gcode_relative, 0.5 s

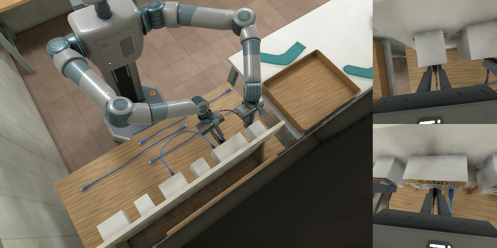R 742 236 209, 56 23 -79, 6 -97 -24, 14. L 736 408 209, 27 2 -96, 6 -100 0, 20. Base. Camera 989 -157 1396, -32 22 -92, 51 86 3

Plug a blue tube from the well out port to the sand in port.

T1 G91 G1 X-3.8 Y-0.1 Z2.2 A0.0 B0.0 C0.0 S32.3
T2 G91 G1 X-1.9 Y-0.1 Z2.9 A-0.1 B0.3 C0.0 S32.3
